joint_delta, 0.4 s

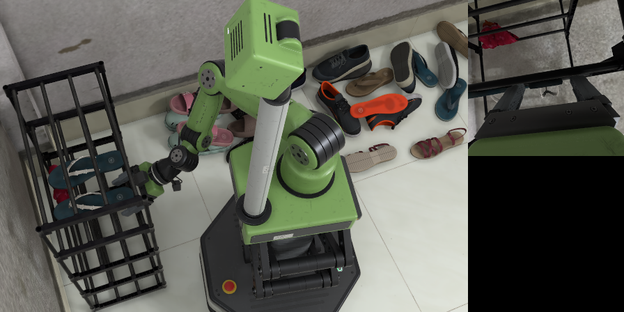R joints -32 97 32 102 -28 -33 -90, 125 482 624, -15 82 -55, -98 -18 0, 90. Torso joints 130. Camera -616 375 2225, 45 -13 -88, -18 -98 5

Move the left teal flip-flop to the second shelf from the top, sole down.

R518481494542488488484500
